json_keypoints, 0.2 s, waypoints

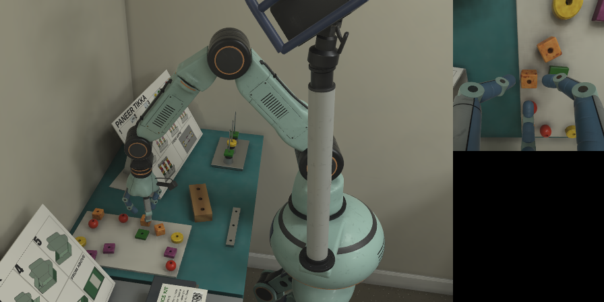R 424 186 59, 0 0 -100, 26 97 0, 44, tips 0 -30 147, 26 15 147, -26 15 147. Base. Camera -152 996 978, 30 -76 -58, -92 -39 4
{"arm": {"points": [423.3, 186.1, 179.1, 415.6, 154.9, 59.1, 432.1, 217.1, 59.1], "thumb": [0.0, -29.8, 147.2], "index": [26.4, 15.3, 146.7], "middle": [-26.4, 14.9, 146.9]}, "base": [0.0, 0.0, 0.000]}

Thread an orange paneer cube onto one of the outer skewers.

{"arm": {"points": [422.3, 186.2, 174.1, 414.5, 154.8, 54.1, 431.2, 217.5, 54.1], "index": [26.7, 15.6, 146.8], "middle": [-25.7, 15.2, 147.3]}, "base": [-0.2, -0.1, 0.000]}
